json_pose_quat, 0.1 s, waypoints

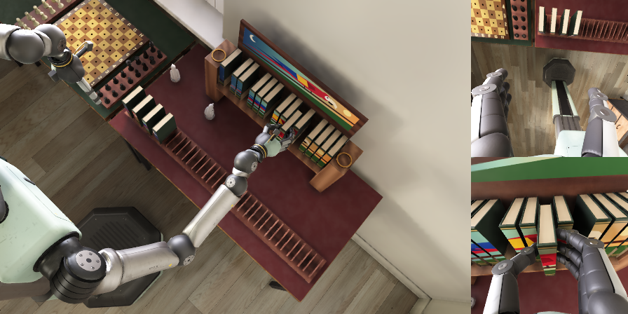R 842 -338 298, 91 -4 -40, -3 -100 4, 19, tips 0 -22 144, 23 16 146, 0 15 146, -23 15 146. L 434 190 508, 0 0 -100, 0 -100 0, 126, tips 0 76 145, 23 -74 147, 0 -74 147, -23 -74 147. Base. Camera 302 -487 1552, 26 16 -95, 67 -74 6
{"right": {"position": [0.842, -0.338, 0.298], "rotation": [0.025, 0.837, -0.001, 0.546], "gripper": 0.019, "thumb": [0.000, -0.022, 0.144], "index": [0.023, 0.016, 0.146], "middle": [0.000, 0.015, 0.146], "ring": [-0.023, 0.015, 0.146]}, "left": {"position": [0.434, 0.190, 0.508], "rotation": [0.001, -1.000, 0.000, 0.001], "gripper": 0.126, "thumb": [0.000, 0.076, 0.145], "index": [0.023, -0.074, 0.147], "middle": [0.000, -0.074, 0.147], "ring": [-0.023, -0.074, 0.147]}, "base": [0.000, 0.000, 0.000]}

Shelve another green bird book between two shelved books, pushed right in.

{"right": {"rotation": [0.025, 0.836, -0.001, 0.548], "gripper": 0.011, "thumb": [0.000, -0.019, 0.143], "index": [0.023, 0.015, 0.146], "middle": [0.000, 0.014, 0.146], "ring": [-0.023, 0.014, 0.146]}, "left": {"position": [0.435, 0.190, 0.507]}}
